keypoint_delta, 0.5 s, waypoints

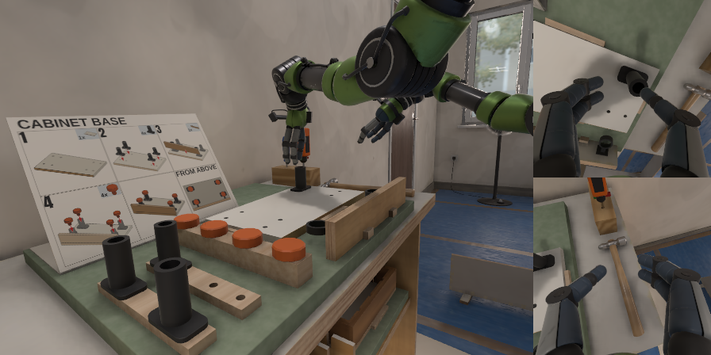R 328 71 984, -40 71 58, 79 -6 61, 43, tips 0 -31 145, 12 30 146, -12 30 146. L 79 106 872, -8 99 7, 42 -3 91, 51, tips 0 35 146, 12 -34 147, -12 -34 147. Base. Camera 1077, -1 18 98, 100 6 0

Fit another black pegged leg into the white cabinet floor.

R500500499496499498503499503t500500500i500501500m500501500 L437503302416443580473499570t500500500i500499500m500500500 B500500500
